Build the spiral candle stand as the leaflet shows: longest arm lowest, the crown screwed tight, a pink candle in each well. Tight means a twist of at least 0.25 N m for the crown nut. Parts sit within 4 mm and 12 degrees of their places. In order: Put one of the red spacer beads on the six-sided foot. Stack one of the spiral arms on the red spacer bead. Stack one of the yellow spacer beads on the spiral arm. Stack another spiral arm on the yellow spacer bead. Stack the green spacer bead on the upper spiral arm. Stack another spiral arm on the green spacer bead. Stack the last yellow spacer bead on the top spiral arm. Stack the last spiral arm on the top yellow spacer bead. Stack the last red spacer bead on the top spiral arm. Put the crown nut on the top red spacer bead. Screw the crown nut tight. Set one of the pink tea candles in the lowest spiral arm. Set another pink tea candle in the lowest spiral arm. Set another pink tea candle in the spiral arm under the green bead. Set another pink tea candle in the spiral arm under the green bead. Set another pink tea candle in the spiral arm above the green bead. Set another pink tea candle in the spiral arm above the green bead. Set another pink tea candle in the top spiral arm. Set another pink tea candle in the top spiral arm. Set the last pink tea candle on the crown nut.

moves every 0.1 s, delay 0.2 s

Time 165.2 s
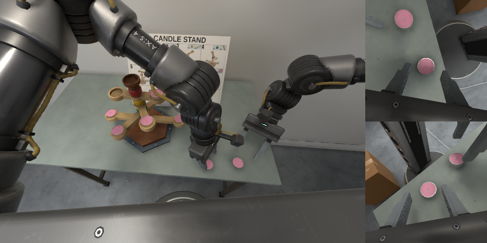C556 R553616297460571442418500557056e631537307 L522618292522597485443500418056e458516319 E496555

hold
L501505499
L501511499
L502518498e509511501
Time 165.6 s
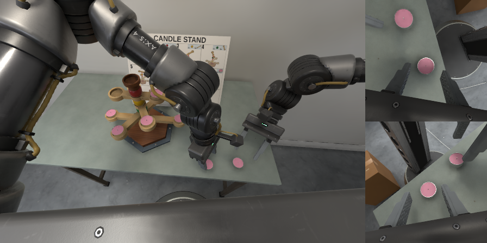C556 R553616297460571442418500557056e631537307 L522618292522597485443500418056e458516319 E496555

L502521497e510515502
L502519497e509515502
L501514498
L501508499
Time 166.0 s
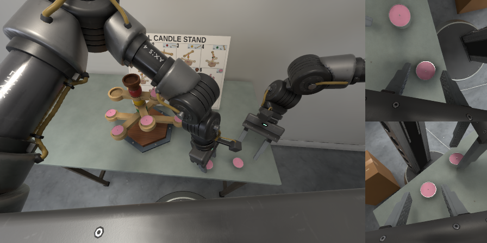C556 R553616297460571442418500557056e631536307 L523627291521597485443500418056e461522320 E496555

hold
hold
L500500500500500500460
L499500500500500500460
L499500500500500500460
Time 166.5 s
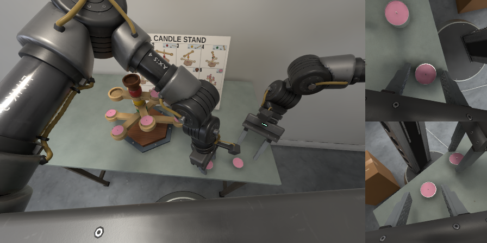C556 R553616297460571442418500557056e631537307 L523628291522597485443500418056e462524321 E496555

L500500500500500500460
L500500500500500500463
hold
hold
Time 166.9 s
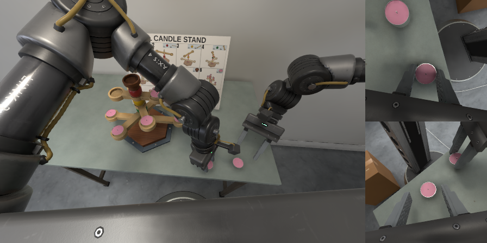C556 R553616297460571442418500557056e631537307 L523628291522597485443500418036e462524321 E496555

hold
L499493499
L498485499
L495474498500497500500
L491466498500494500500
L483458498500490500500
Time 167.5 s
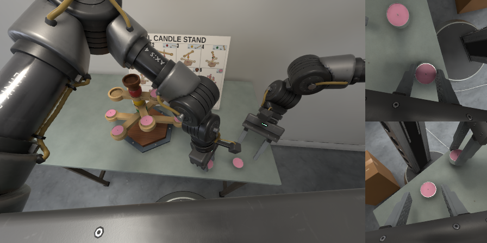C556 R553616297460571442418500557056e631537307 L522622290522597486445500417036e460519320 E496555

L475455498500486500500
L467456500500485500500e459460488
L463459504500485501500
L459461507499485501500
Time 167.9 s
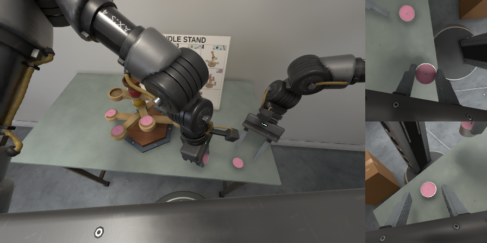C556 R553616297460571442418500557056e631537307 L513605290524596490460501408036e447505316 E496555

L458465510499485500500
L456468514500484500500
L455471516500484501500e442480476
L454472518500484501500e441484473
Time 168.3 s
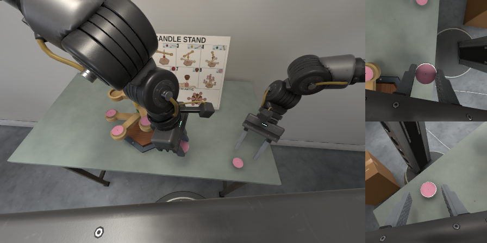C556 R553616297460571442418500557056e631537307 L496590294526596495481501402036e424493309 E496555

L454474520499485500500e442489471
L453476522499485500500
L452478524500484500500
L453480526500484501500
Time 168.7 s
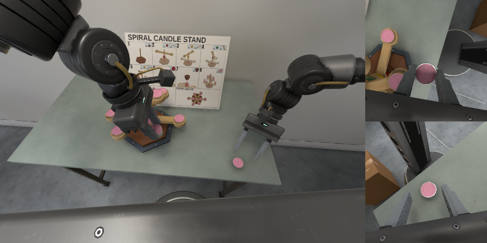C556 R553616297460571442418500557056e631537307 L477579302527596501503500400036e400488298 E496555

L455482528500485501500
L455484530500485501500e467505475
L456487532500485501500e472505478
L461491531500486501500e480506486
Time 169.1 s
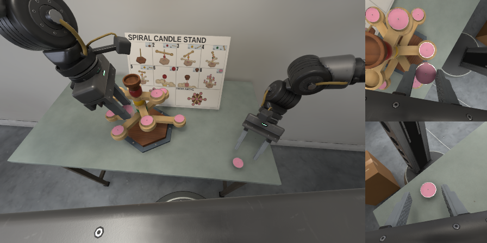C556 R553616297460571442418500557056e631537307 L458571313526596506525500403036e382490287 E496555

R500500500 L468496528500488501500e486506492
L479501522501491501500e493505498
L489505515501495501500e498504502
L496504508e500502503
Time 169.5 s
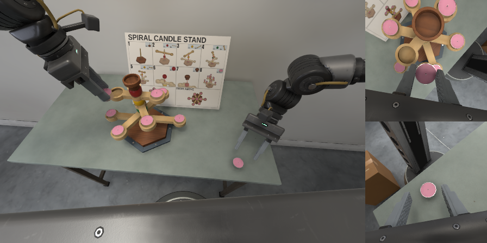C556 R553616297460571442418500557056e631536307 L445569324524597510541500409036e376493282 E496555

L499502503500499500500e501501502
hold
hold
L502503506
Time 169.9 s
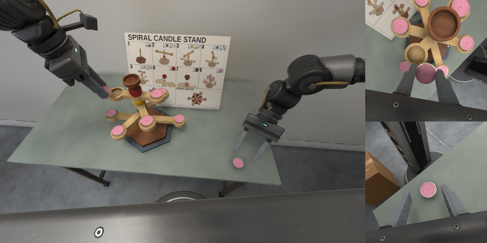C556 R553616297460571442418500557056e631537307 L444570326523597511543500410036e375494283 E496555

R500501499 L505505512
R498505497 L508509519
R496511495 L509511522
R493518491 L506512516
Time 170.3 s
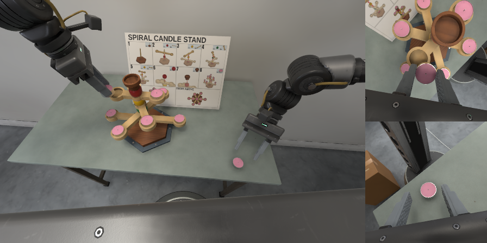C556 R553617296460571442418500557056e631537307 L446572331523597511543500410036e378494287 E496555

R492523489 L503511508
R492521489 L501510502
R494515492 L500508500
R497508496 L500505499
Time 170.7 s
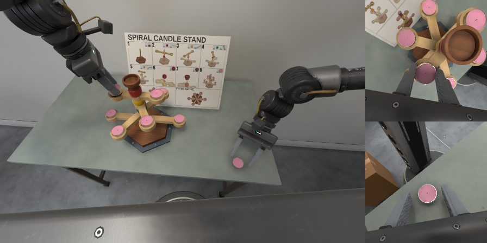C556 R550625292460571442418500557056e629543310 L447577335523597511543500410036e380497292 E496555

hold
hold
R500500499500501500460 L500500500500500500520
R500500500500500500460
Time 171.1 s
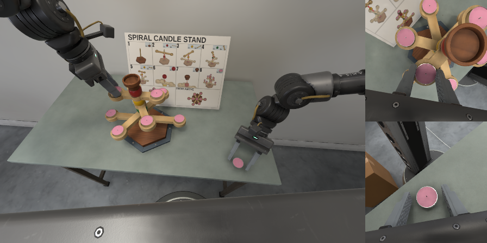C556 R549627291460571442418500557056e628545311 L447578335523597511543500410036e380498292 E496555

R500500500500500500460
R500500500500500500460
R500500500500500500463
Re499498501 L500500499
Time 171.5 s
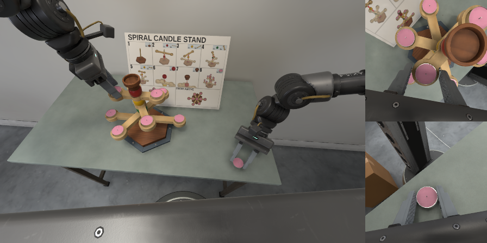C556 R549627291460571442418500557036e629545311 L447578335523597511543500410056e380498292 E496555

hold
hold
hold
R499493500 L499493500
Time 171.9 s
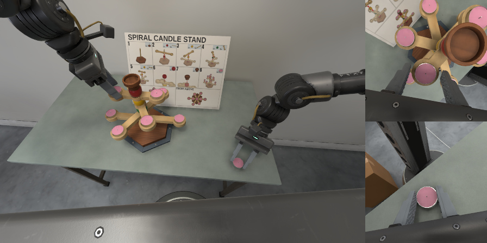C556 R549627291460571442418500557036e628544311 L447578335523597511543500410056e380498292 E496555

R497484501500501500500 L497485498
R492472503500504500500 L494473495e498485484
R486463505500508500500 L491464492
R477456509500512500500e505478492 L489460489
R470452512500515500500e501478494 L488463486
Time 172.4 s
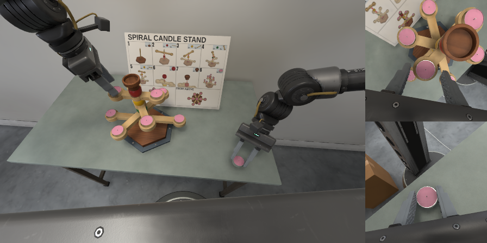C556 R547619292458571444420500560036e630539308 L446571333523597511543500410056e379493286 E496555

R464452515499517500500e497479498 L489474486
R462454516499517501500e495481500 L492486489
R460456518500517501500 L496495494
R460457518500517501500
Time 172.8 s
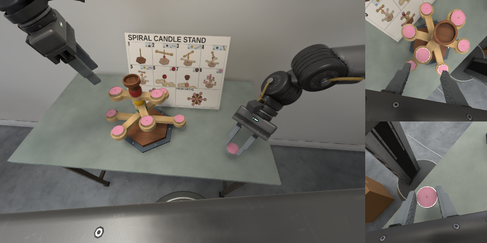C555 R535600298447571454435501576036e629530308 L441558328524596512543500410056e376489278 E496555

R459459518500517501500 L500500500
R458460518500517501500
R457461519500518500500e474473510
R456461520500518500500e470470510
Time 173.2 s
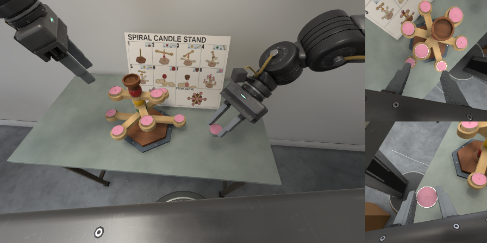C556 R516580306436571470457500590036e622521311 L440557327523597511543500410056e376488277 E496555

R456463520500517501500e467470509
R454464521500517501500
R454466522500517500500
R454468522501517500500
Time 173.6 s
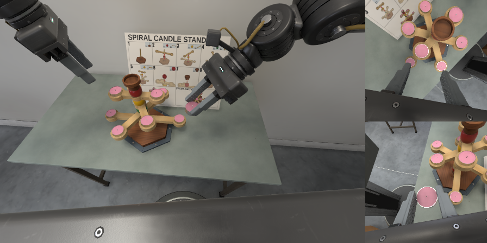C556 R500567313431571484478500597036e609509315 L440557327523597511543500410056e376489278 E496555

R457475521501516500500
R462482518501514501500
R472492515500510501500
R482500511500507500500e480493502
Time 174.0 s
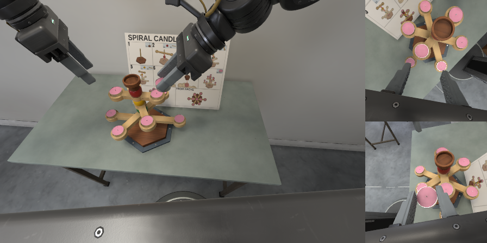C556 R482555322430571500500500600036e592500318 L441557327523597511543500410056e376489278 E496555

R492503506
hold
hold
hold
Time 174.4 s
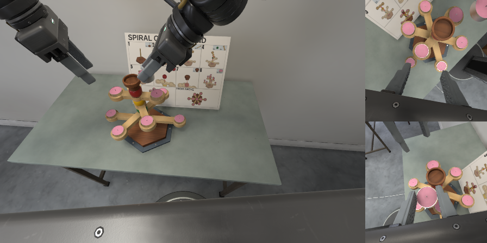C556 R475555325430571506508500600036e586498318 L440557327523597511543500410056e376489277 E496555

hold
R495501503
R489503506
R481505510
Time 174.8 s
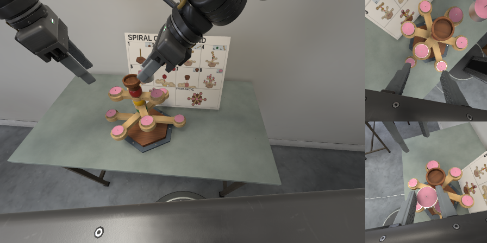C556 R475555326430571506508500600036e585498318 L440557327523597511543500410056e376489277 E496555

R476507513
R474508514
R477508513
R486509508
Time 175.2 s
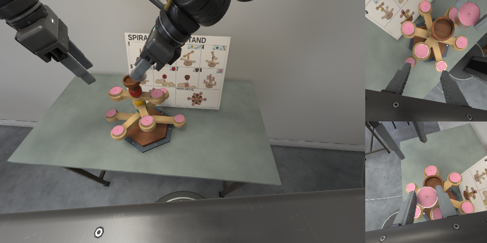C556 R467557330430571505508500600036e576500322 L440557327523597511543500410056e376489277 E496555

R494510503
R499510500
R500508500500500500520
R500505500
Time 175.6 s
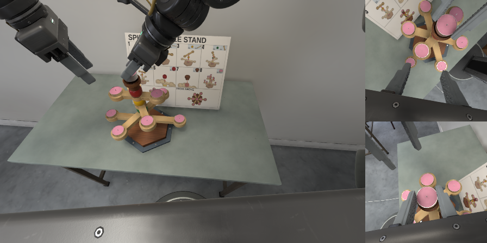C556 R461561333430571506508500600036e572503324 L440557327523597511543500410056e376489277 E496555

hold
hold
hold
hold
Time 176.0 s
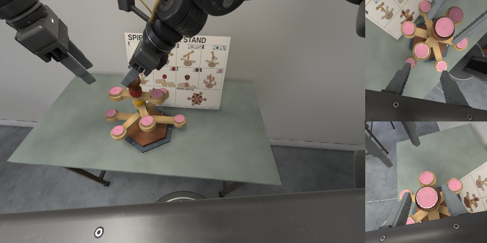C556 R461563333430571506508500600056e572504324 L440557327523597511543500410056e376489277 E496555

R504495500
R509490499
R518483499
R528479499e529488488
R539479498e539489485
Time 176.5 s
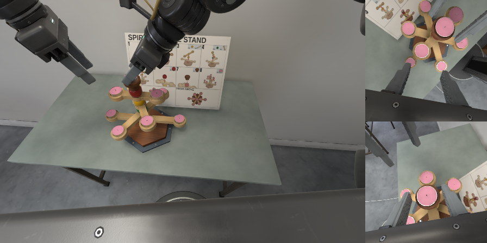C556 R465559333430571506508500600056e576502323 L441557327524597511543500410056e376489277 E496555

R546481498e546493483
R551486499e551498482
R553492499500500500500
R554497500
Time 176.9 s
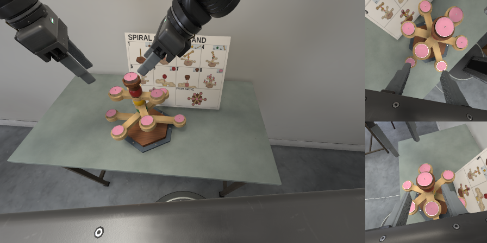C556 R480552332430571506509500600056e594499316 L440557327524597511543500410056e376489277 E496555

R553500500
R554503500
R552505499e544514475
R547506500e539513476
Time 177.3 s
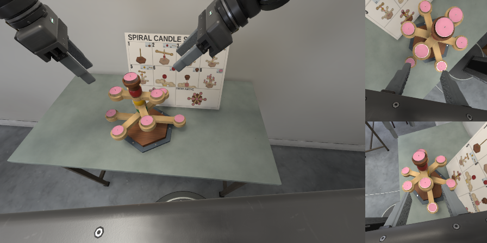C556 R502551332430571506509500600056e614504308 L440557327524597511543500410056e376489277 E496555

R539507500e530513480
R528507500e521511486
R517507500e513508491 L499500500
R508504500
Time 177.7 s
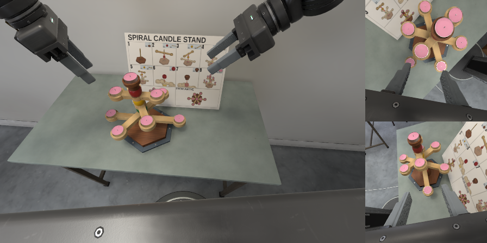C556 R520553332430571506509500600056e628509299 L440557327523597511543500410056e376489277 E496555

hold
hold
hold
hold
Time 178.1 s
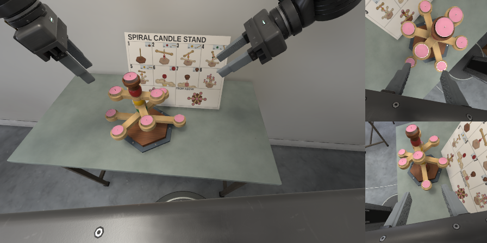C556 R523554332430571506509500600056e629510298 L440557327523597511543500410056e376488277 E496555

hold
hold
hold
hold
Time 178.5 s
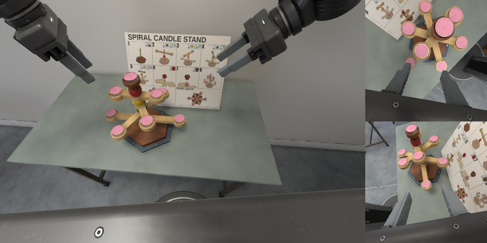C556 R523554332430571506509500600056e629510298 L440557327523597511543500410056e376488277 E496555

hold
hold
hold
hold
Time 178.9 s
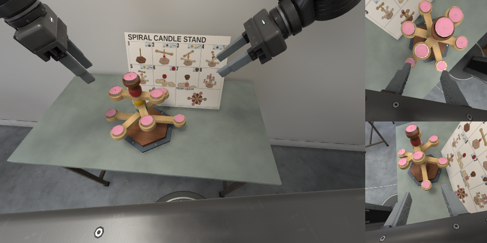C556 R523554332430571506509500600056e629510298 L440557327523597511543500410056e376488277 E496555

done
